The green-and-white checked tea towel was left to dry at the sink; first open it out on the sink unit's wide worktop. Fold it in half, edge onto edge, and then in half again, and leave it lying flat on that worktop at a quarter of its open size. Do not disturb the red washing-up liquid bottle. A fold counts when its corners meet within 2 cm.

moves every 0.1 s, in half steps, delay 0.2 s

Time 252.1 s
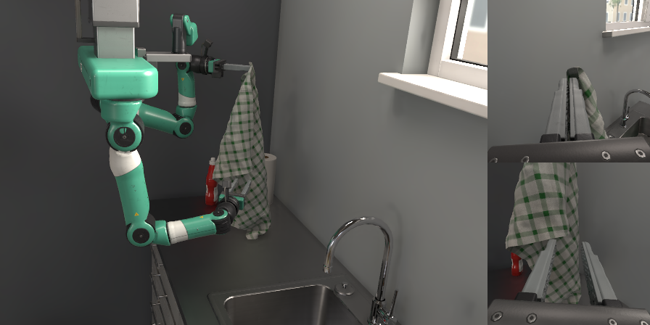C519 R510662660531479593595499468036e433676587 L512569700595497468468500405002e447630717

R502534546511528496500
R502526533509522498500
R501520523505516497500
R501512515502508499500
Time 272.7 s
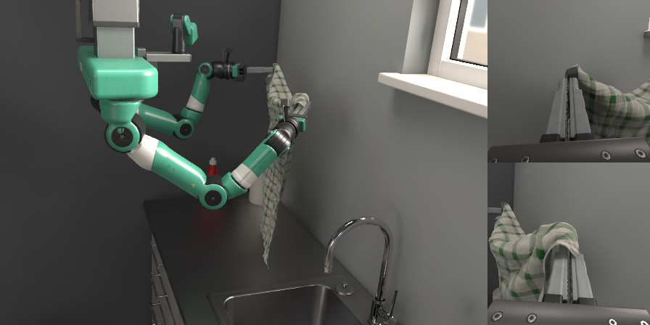C519 R563583648547473584587499451002e490640590 L538572722599491486486500401002e449629715

R603474533492532506500 L599510544500476500500
R595478531494530507500 L591510542500478500500
R586482529494528507500 L581508538500480500500
R573486523495524505500 L566506532498484501500
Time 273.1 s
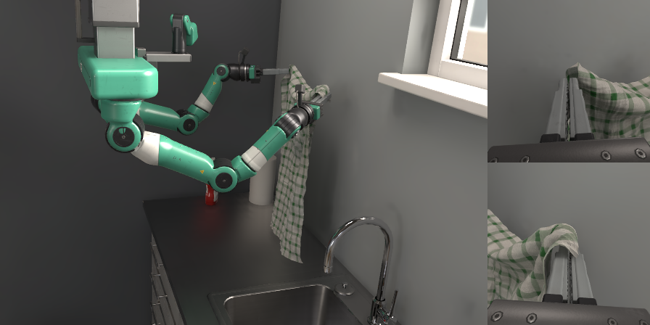C519 R580577653561479576578500437002e495628597 L555574729600491498498500400002e454622712

R559490520497518503500 L556504525498486501500
R544494514497514503500 L541504518500490500500
R530498511497510503500 L528502513500492500500
R517498506 L517502508
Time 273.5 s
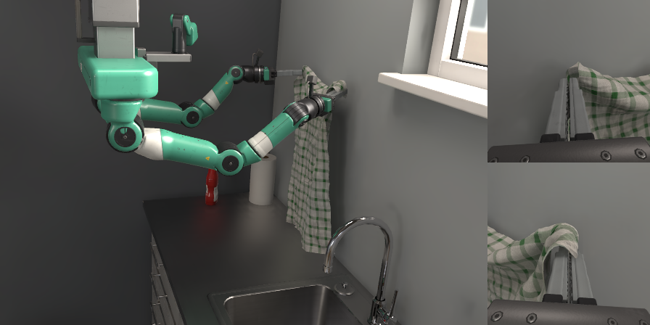C519 R591575656570482569570500429002e497618601 L565575734599491505505499400002e457615710

L507500504
R502500500500502500500
hold
hold
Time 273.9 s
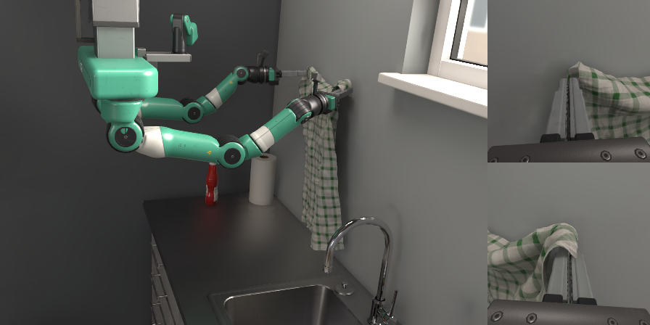C519 R593575657572483567568500427002e497616602 L567575735599491507507499400002e458613709

hold
hold
hold
L500500502
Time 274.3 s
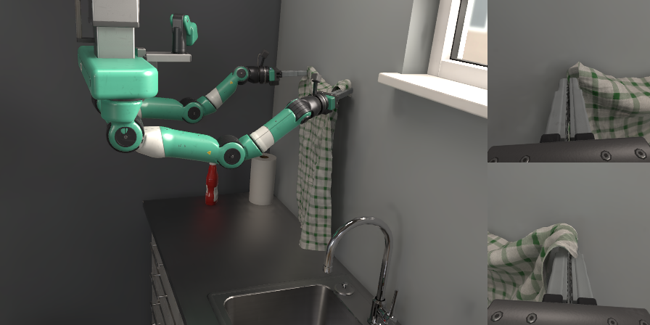C519 R593575657572483567568500427002e497616602 L567575734599491507507499400002e458613709

hold
hold
hold
hold
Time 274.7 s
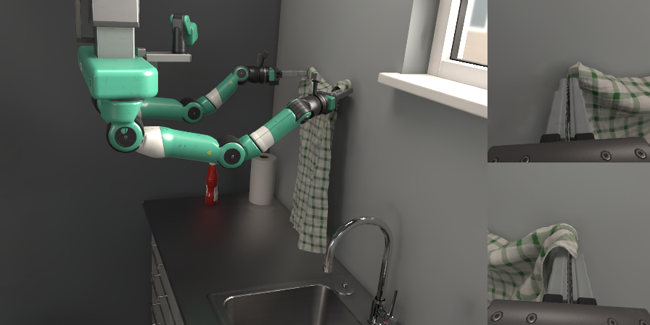C519 R593575657572483567568500427002e497616602 L566575735599491507507499400002e458613709

hold
hold
hold
hold
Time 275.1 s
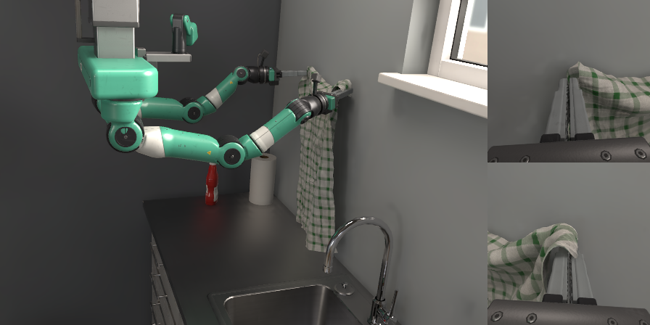C519 R593575657572483567568500427002e497616602 L566575735599492507507499400002e458613709

hold
hold
hold
hold
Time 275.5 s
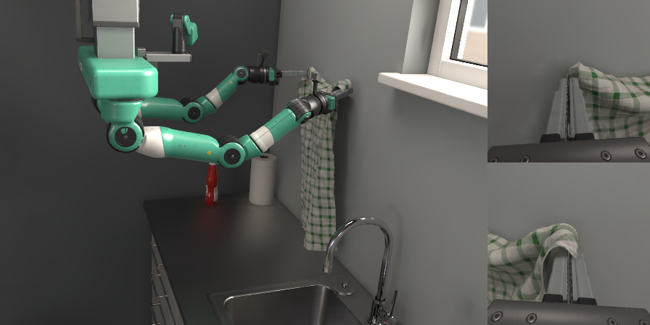C519 R593575657572483567568500427002e497616602 L566575735599491507507499400002e458613709

hold
hold
hold
hold
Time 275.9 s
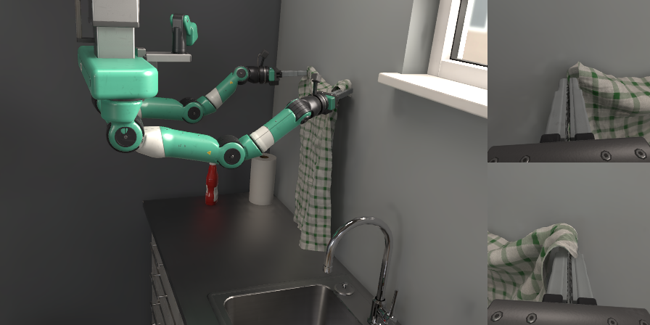C519 R593575657572483567568500427002e497616602 L566575735599491507507499400002e458613709

hold
hold
hold
hold
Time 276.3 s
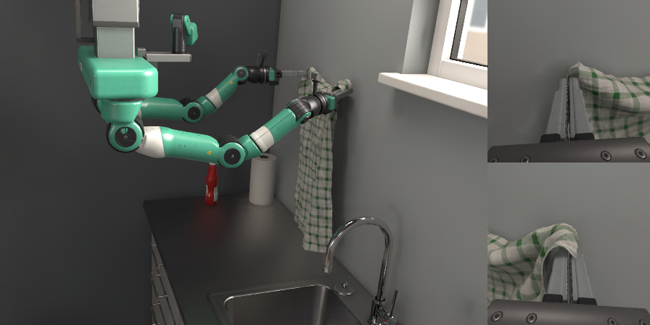C519 R593575657572483567568500427002e497616602 L566575735599491507507499400002e458613709

hold
hold
hold
hold
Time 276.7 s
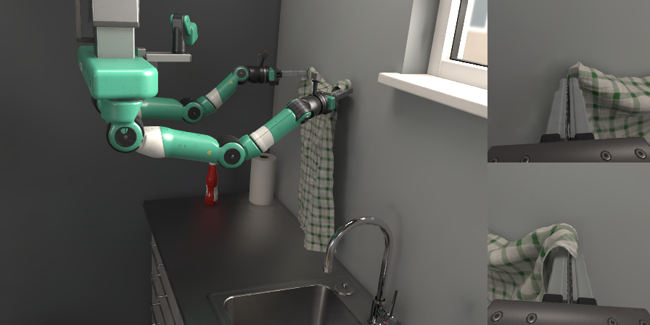C519 R593575657572483567568500427002e497616602 L566575735599491507507499400002e458613709

hold
hold
hold
hold
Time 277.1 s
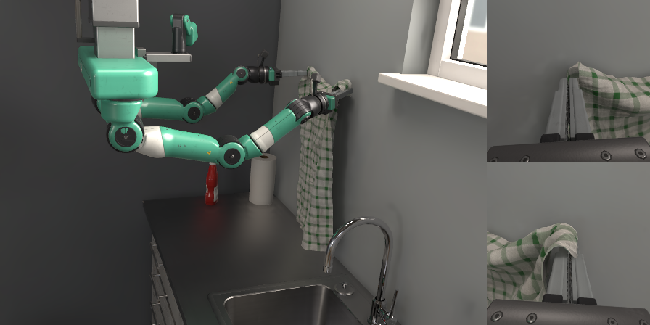C519 R593575657572483567568500427002e497616602 L566575735599491507507499400002e458613709

hold
hold
hold
hold
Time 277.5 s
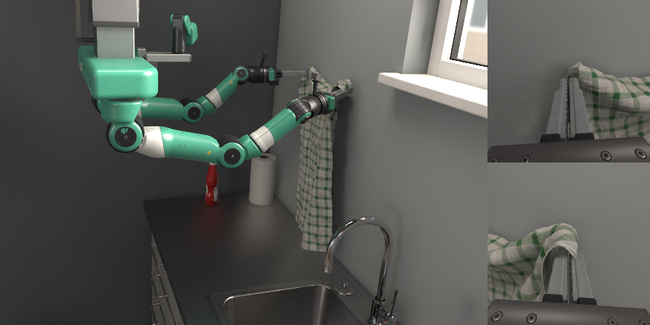C519 R593575657572483567568500427002e497616602 L566575735599491507507499400002e458613709

hold
hold
hold
hold
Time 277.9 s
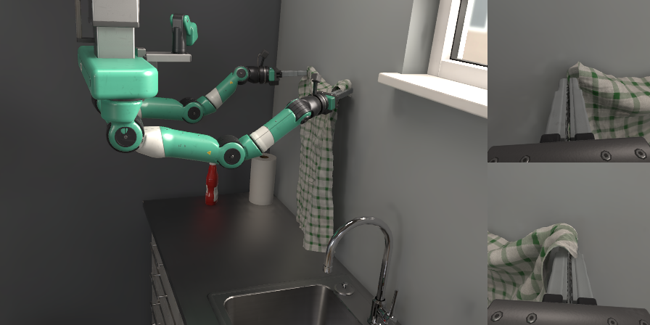C519 R593575657572483567568500427002e497616602 L566575735599491507507499400002e458613709

hold
R498508500500500502500 L498508501500502500500
R496518499497500503500 L494518501500502502500
R489534495495498505500 L488534499501504504500
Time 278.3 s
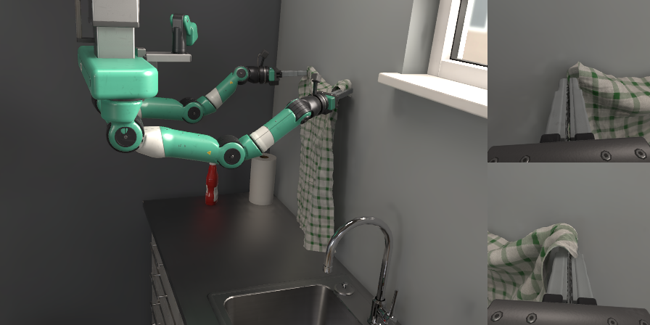C519 R593576657572483567568500427002e497617602 L566576735599492507507499400002e458613710

R481546492492498506500 L479546495501506504500
R469564484492496508500 L467562490501508506500
R457576482489494510500 L456576487500510508500
R444590476489492512500 L443590482501512513500
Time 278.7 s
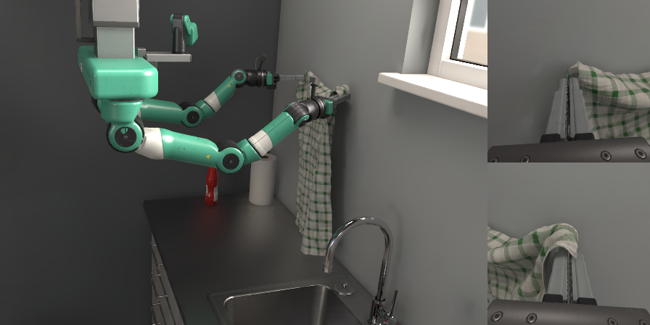C519 R590582656572488568569500428002e496623601 L563582734600494504504500400002e456620710

R434596474487490513500 L431598480501514515500
R422600473487488513500 L422600475503516515500
R416600472487488511500 L416600472503516515500
R412598471487486511500 L412598471502516517500
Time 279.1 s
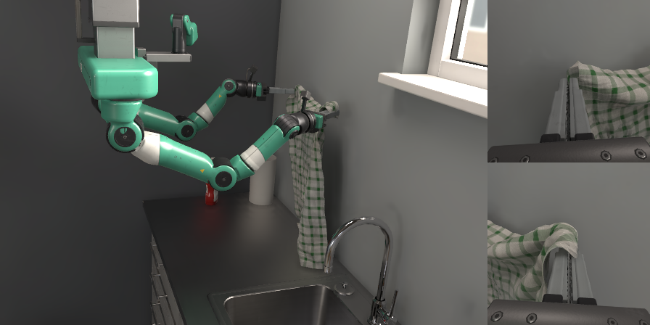C519 R578599651568499573573500432002e491636597 L551599731600502496496501400002e449634711

R410598471487486511500 L410598471502516517500
R411598469485484511500 L411598469502516517500
R408598470485484511500 L411598469504516517500
R409598468486484509500 L411598469504516517500
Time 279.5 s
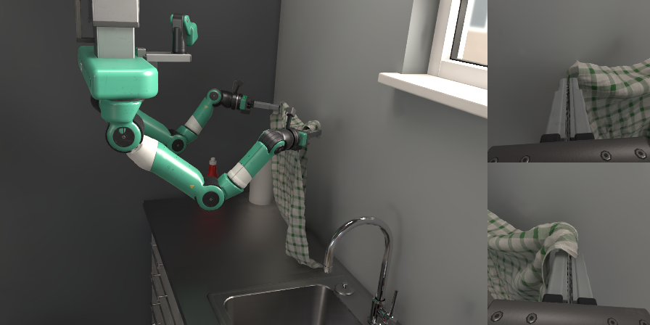C519 R565614646564507577577500436002e482650592 L538613726599510489489501401002e439648710

R408598470486484509500 L410598471504516517500
R410598471486484509500 L408598470505516515500
R410598471486484509500 L409598468505516515500
R410598471486484509500 L409598468507516516500
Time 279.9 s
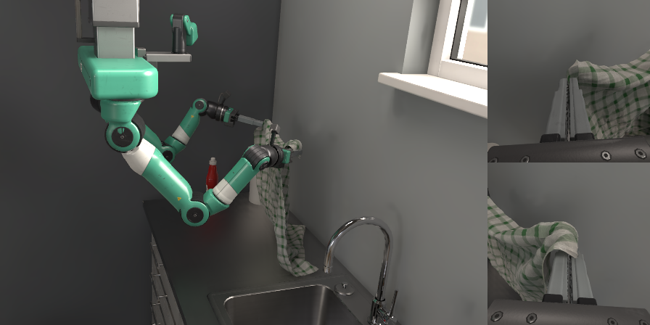C519 R550630641556517581582499443002e472660588 L523630721596520481480502402002e428659708

R408598470486484509500 L411598469506516518500
R408596470486486509500 L410600471506516518500
R409596468483486510500 L410598471506516518500
R409596468481486510500 L409598468506516520500
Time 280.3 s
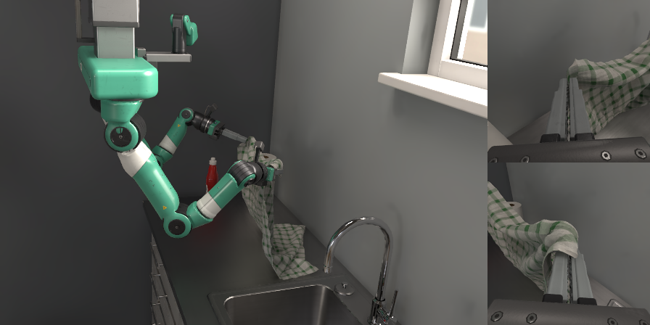C519 R535646636549526583587498450002e459668584 L509646716592529474472503404002e417667703

R409596468481486512500 L409596468508514520500
R407596468478488513500 L407596468507512522500
R406598470478490515500 L406598470509510525500
R405596469476490515500 L405596467508510529500
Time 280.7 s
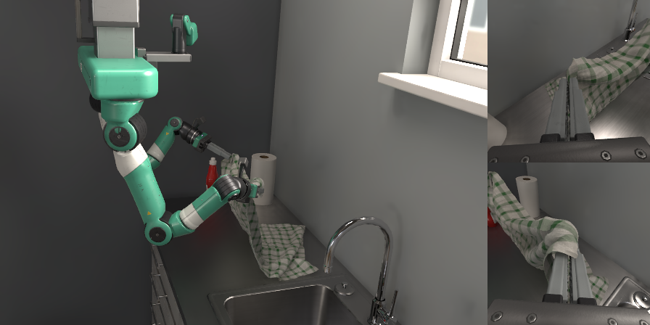C519 R520662631541538583590499456002e447673583 L493662711586540469464503407002e406672697

R405596467474492514500 L405596469510508529500
R405594467474492516500 L405596469509508531500
R405596467472492516500 L405596467509506531500
R405594467473492518500 L403596467509506531500
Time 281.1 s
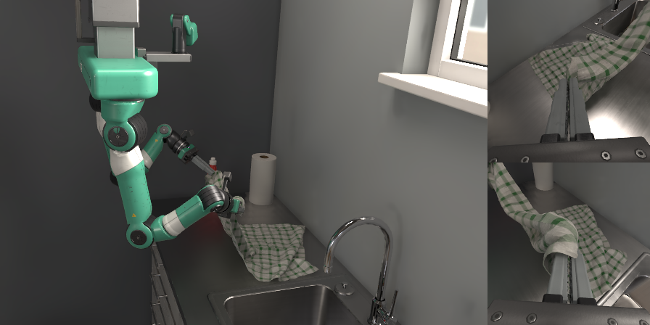C519 R503680625533554578592501461002e434676584 L476680706576556467459502409002e397675688

R403594467471492518500 L403594467509506531500
R403594467473492518500 L403594469509506531500
R403594467473492518500 L403594469509506531500
R403596467473494518500 L403594469509506531500
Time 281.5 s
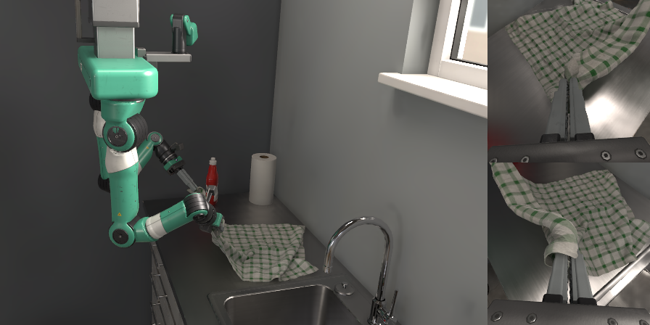C519 R489693620525567570593503464002e421676586 L462694701566568468457500410002e388676678

R404594465473494518500 L403594467509506533500
R403594467471494518500 L405594469509506533500
R405594467473494518500 L405594469507506532500
R409588468474494516500 L408588470507504530500
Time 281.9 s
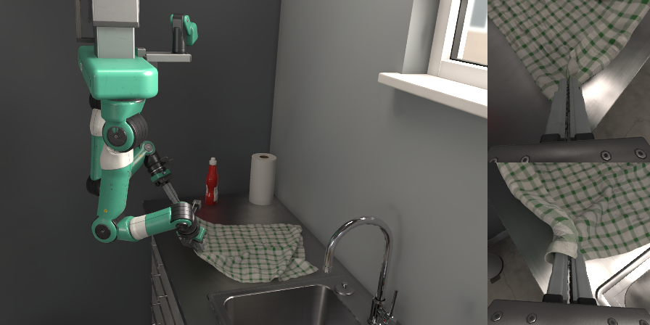C519 R473709614515578560594507466002e408674589 L446709696552580470454496411002e381675667

R417580470476496515500 L416580472508504527500
R428568473478496513500 L427568477507504522500
R442556478483496510500 L441556482506504520500
R459540484488498507500 L458540486503502515500
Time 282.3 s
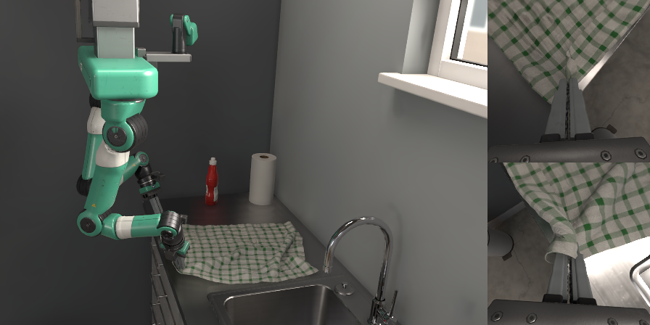C519 R458724609506588548594512468002e397671592 L430724691537589473453492412002e377672658

R470528489492498506500 L471528491502502511500
R483516494 L483516494
L493508496501500502500
R498502500498500501500 L496502499
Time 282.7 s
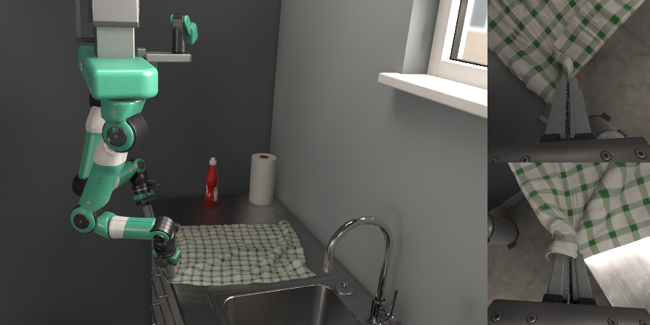C519 R453729607503590544594513468002e394669593 L426729689532591473453491412002e375671655

hold
hold
R500500500
hold
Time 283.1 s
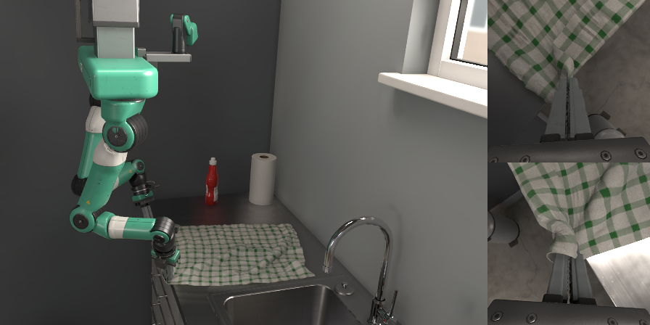C519 R453729607502590543594513468002e394669592 L425729689531591474453491412002e375671655

R500500500500500500508 L500500500500500500514
hold
hold
hold
R500500500500500500512 L500500500500500500518
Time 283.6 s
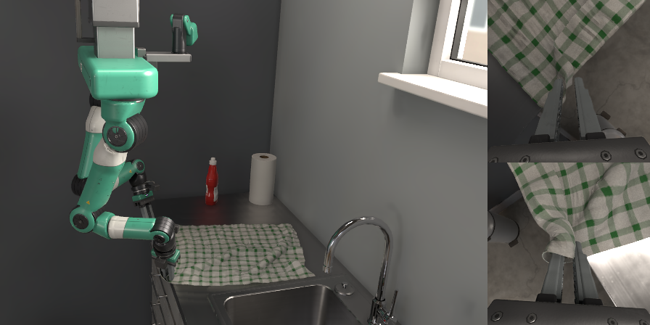C519 R453729607502590543594513468010e394669592 L425729689531591474453491412016e375671655

hold
hold
hold
hold
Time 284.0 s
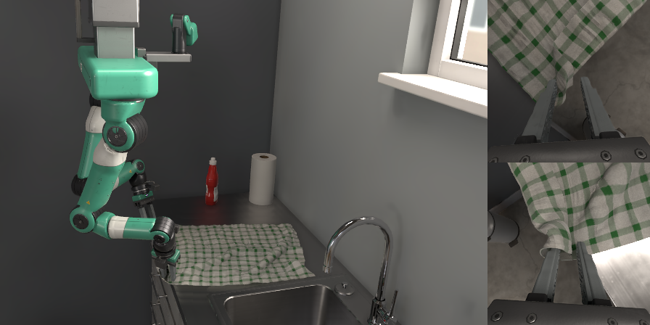C519 R453729607502590543594513468022e394669592 L425729689531591474453491412034e375671655

hold
R500496498500502498500 L500498500
R499490496 L498492501500498498500
R498478489501506494500 L494478507503494497500
R500464484500512490500 L487462511506488493500
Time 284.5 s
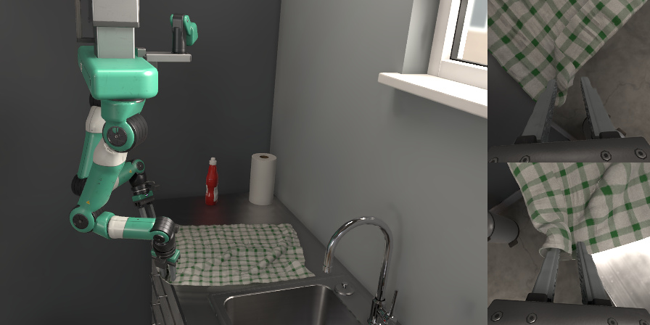C519 R453728607503590544594513468022e393669593 L425729689532591474453491412034e375671654

R501450478501518488500 L484448515507484489500
R502440474504520484500 L484440517508480485500
R511434480507518481504 L497434520507480479500
R525432491513516478500 L513432524504482474500
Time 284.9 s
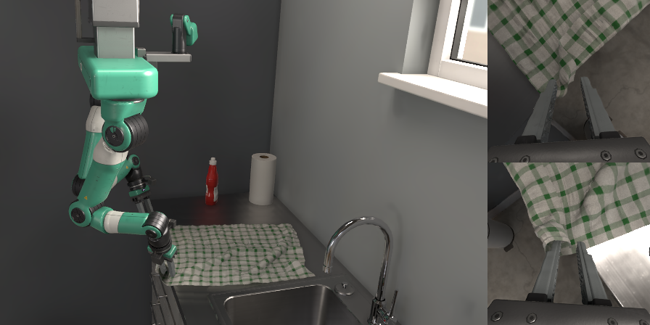C519 R453721603512589544591507460022e392667601 L423721691539590480460497408034e378669648

R542430506519514474511 L535428525502486467503
R557428518526510469500 L554428525499488461500
R566426526530508468505 L568426524498490456500
R571424531533506467500 L574426526497490454500
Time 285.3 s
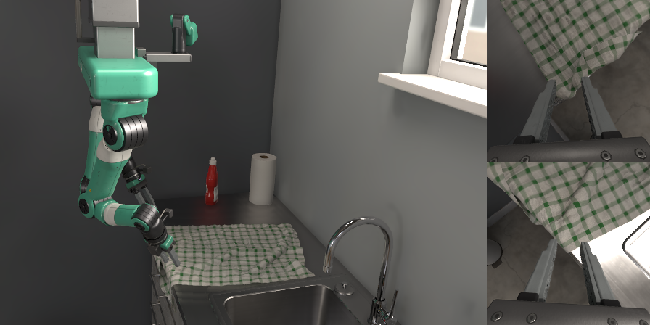C519 R459710603528582550588498452033e396666610 L427710695555582486469504405037e385669646

R573424532535508467500 L576424526497490454500
R572424534535510467500 L576424526495490453500
R572424534536510469500 L576424526495488453500
R570426533536510471500 L574428526495488453500
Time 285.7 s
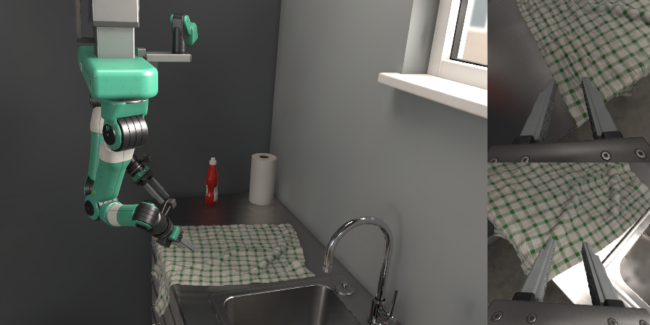C519 R470697608545565562585492448038e400668609 L439697699575565488476510403037e386671650

R561434527531508474500 L565436522495488460500
R547450519525508479500 L549450518495492468500
R530468513 L530466511496494481500
R515482508510504492500 L515482506498496489500
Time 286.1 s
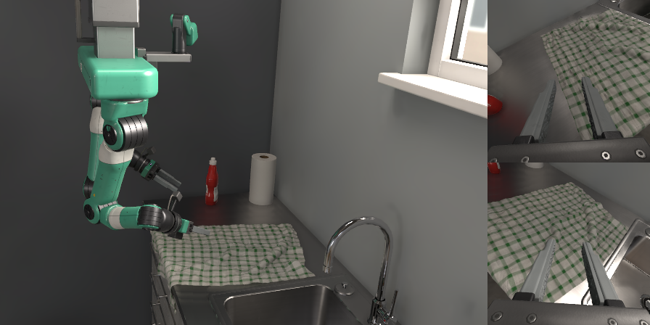C519 R481686613557544570580489441038e400669605 L451686703589545492485511402037e385671652

hold
hold
R500500500500500500500
hold
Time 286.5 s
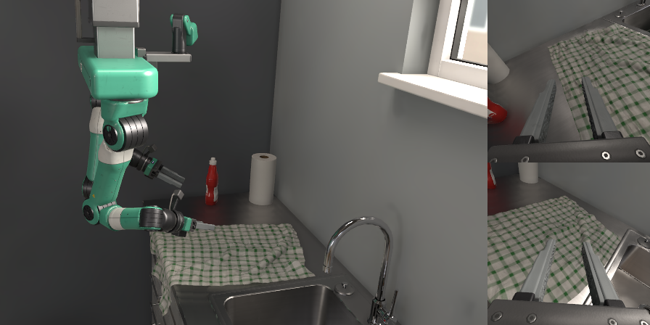C519 R483684614558540570579489440038e399669605 L452684704590542493487511401037e384671652

hold
hold
hold
hold
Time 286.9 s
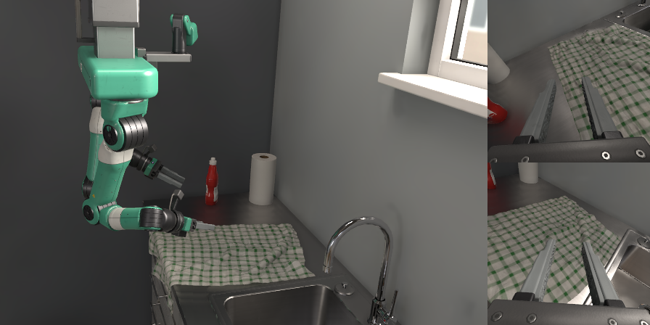C519 R482684614558541570580489440038e399669605 L452684704591542493487511401037e384671652

hold
hold
hold
hold
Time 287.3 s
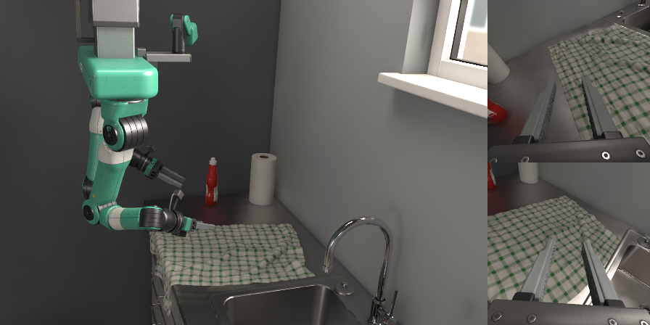C519 R482684614558541570580489440038e399669605 L452684704590542493487511401037e384671652

hold
R500498500 L500498500
R500486500e500488500 L500486500e500488502
R500470500e500470500 L500470500e500470502
R500450500e502454500 L500450500e501456502
R500438500e502448499 L500438500e501448504
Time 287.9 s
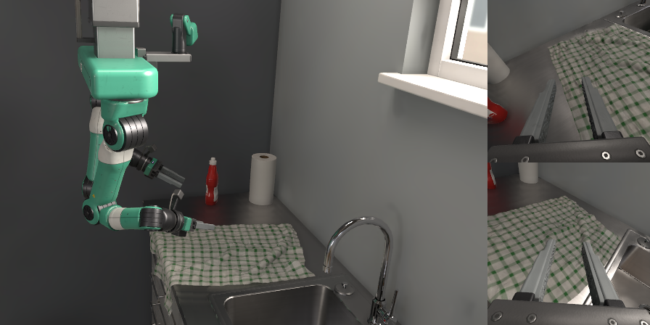C519 R482682614558541570580489440038e399668605 L452682704590542493487511401037e384670652

R500436500e502446499 L500438500e501448504
R500442500e502446499 L500442500e500448502
R500446500e500446500 L500446500e500448502
R500450500e500446500 L500448500e500446500
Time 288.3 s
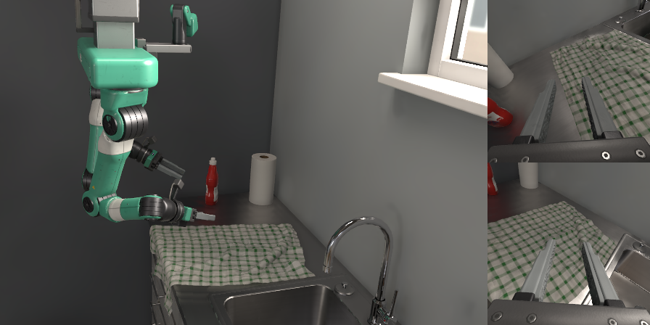C519 R483673614558541570579489440038e400659605 L452673704590542493487511401037e384661652

R500456500e498444501 L500456500e500446498
R500472500e498456501 L500472500e499456498
hold
hold
